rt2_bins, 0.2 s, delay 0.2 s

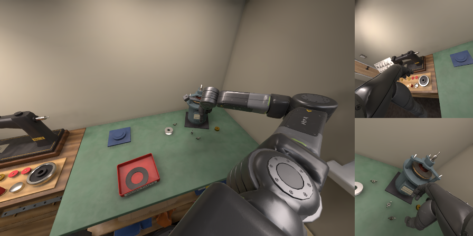R 356 -548 183, 1 0 -100, 56 -83 1, 53, tips 15 12 124, 24 81 125, 6 81 125, -10 40 66, -21 39 59. L 529 146 418, 0 0 -100, -100 0 0, 96, tips 15 12 123, 21 -106 124, 4 -106 125, -13 -107 122, -28 -104 102. Base. Head -44 40. Camera 56 -61 649, 54 -53 -65, -69 -72 1

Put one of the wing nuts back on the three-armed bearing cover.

0 126 131 94 128 128 131 114 128 128 128 128 128 128 128 128 128 128 128 128 128 128 128 128 128 128 128 128 128 0 128 128 128 128 128 128 128 128 128 128 128 128 128 128 128 128 128 128 128 128
